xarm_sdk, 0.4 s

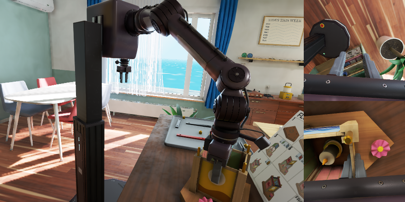R -83 -734 102, 0 1 -100, -98 -20 0, 3. L 298 235 217, 0 0 -100, 100 1 0, 36. Base. Camera -528 -886 422, 70 67 -25, 70 -71 7
right.set_servo_cartesian([-83.4, -733.6, 101.5, -179.9, 0.4, -78.4])
right.set_gripper_position(26)
left.set_servo_cartesian([298.4, 235.0, 217.4, 179.8, 0.0, 90.4])
left.set_gripper_position(280)
base.move(0.0, 0.0, 0.0)

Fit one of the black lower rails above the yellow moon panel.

right.set_servo_cartesian([-83.8, -733.3, 101.1, -179.9, 0.4, -78.4])
right.set_gripper_position(135)
left.set_servo_cartesian([298.3, 235.3, 217.3, 179.8, 0.1, 90.4])
base.move(0.0, 0.1, 0.0)
